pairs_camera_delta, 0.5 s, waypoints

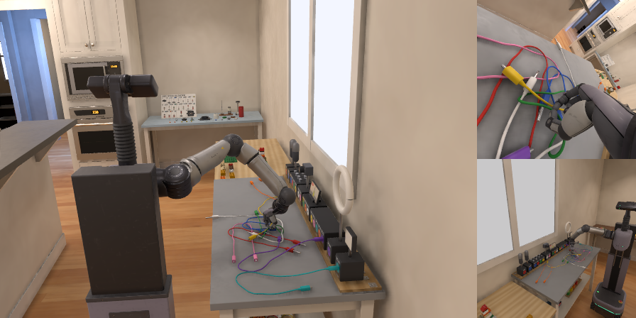R 133 295 1610, 4 95 30, -54 -23 81, 0, tips 15 33 91, 16 44 92, 5 38 53, -8 36 47. Base. Camera 1582, -4 -96 -29

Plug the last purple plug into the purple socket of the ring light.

position x=+8 y=+1 z=+12 rotation rx=-0.9 ry=-18.1 rz=-5.7 thumb thumb_x=+2 thumb_y=+15 thumb_z=-10 index index_x=+3 index_y=-13 index_z=-10 ring ring_x=+0 ring_y=+0 ring_z=+0 | base forward=+0 left=+0 turn_left=+0.0
